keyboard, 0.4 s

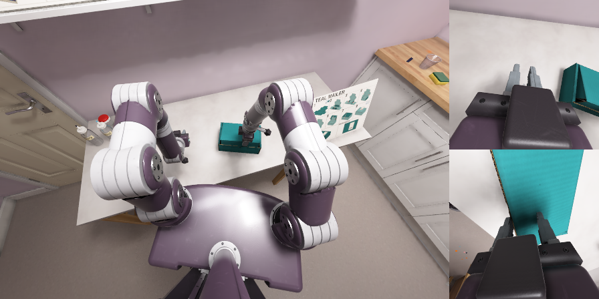R 111 731 450, -3 99 15, 7 -15 99, 52. L -219 674 448, -10 57 82, 99 -1 13, 20. Base. Camera 847, 0 88 47, 100 0 0

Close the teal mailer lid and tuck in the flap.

R> f12 s1 k13 l3 x1
